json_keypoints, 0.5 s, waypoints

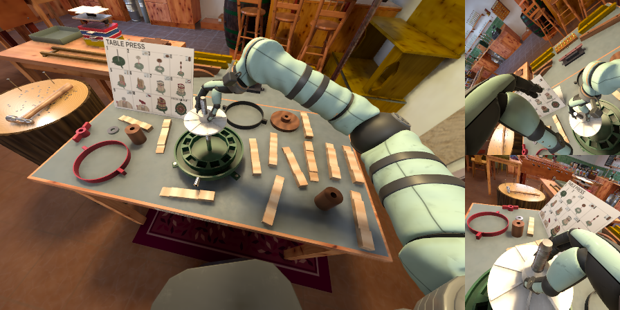R 556 25 211, -27 40 -88, 81 58 1, 29, tips 13 16 104, 21 58 105, 6 58 105. L 465 4 499, 0 0 -100, -100 0 0, 81, tips 13 10 103, 18 -89 104, 3 -90 105. Base. Head -7 40. Camera 190 0 502, 58 -10 -81, -12 -99 4
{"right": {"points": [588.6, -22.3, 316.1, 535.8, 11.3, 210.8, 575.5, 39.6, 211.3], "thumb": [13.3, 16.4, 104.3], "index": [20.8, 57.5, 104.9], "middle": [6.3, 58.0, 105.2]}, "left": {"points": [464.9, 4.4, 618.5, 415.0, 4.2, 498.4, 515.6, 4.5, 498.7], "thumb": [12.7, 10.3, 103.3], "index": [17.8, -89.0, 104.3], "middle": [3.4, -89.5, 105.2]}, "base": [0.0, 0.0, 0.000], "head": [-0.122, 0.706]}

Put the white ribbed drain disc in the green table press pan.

{"right": {"points": [590.2, -23.9, 226.0, 541.8, 15.3, 122.0, 569.9, 35.5, 122.3], "thumb": [15.0, 40.2, 97.3], "index": [19.1, 47.9, 102.1], "middle": [4.6, 44.9, 100.2]}, "left": {"points": [464.9, 4.4, 618.7, 415.0, 4.6, 498.6, 515.6, 4.9, 498.9]}, "base": [0.0, 0.1, 0.000]}
